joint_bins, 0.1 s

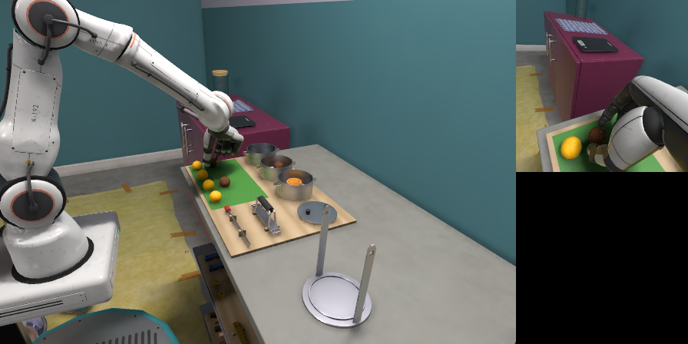R joints -18 12 117 49 47 -82, 503 323 43, -24 25 -94, 64 77 4, 20, tips 21 37 177, 21 94 179, 9 62 105, -14 57 94, -31 55 85. Torso joints 374. Base. Camera 348 -704 508, 27 85 -45, 95 -30 0

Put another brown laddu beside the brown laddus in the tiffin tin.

128 128 128 128 128 128 26 128 130 128 128 126 128 128 128 128 128 128 128 128 128 128 128 128 128 128
